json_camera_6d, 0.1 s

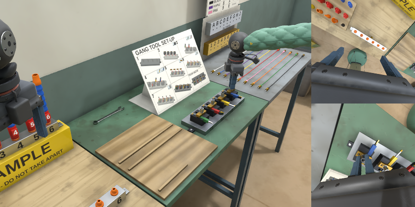R 355 -85 1286, 0 85 53, 2 53 -84, 12. L -258 86 522, 0 85 53, 39 -49 78, 110. Camera 1559, 0 -85 -53
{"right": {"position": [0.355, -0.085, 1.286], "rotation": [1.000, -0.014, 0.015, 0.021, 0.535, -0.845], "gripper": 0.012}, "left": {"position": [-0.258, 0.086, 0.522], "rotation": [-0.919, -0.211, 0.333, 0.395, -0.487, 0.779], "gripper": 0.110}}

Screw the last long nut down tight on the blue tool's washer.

{"right": {"position": [0.355, -0.084, 1.286], "rotation": [0.998, 0.032, -0.059, -0.067, 0.532, -0.844], "gripper": 0.027}, "left": {"position": [-0.258, 0.086, 0.522], "rotation": [-0.919, -0.210, 0.334, 0.395, -0.486, 0.780], "gripper": 0.110}}
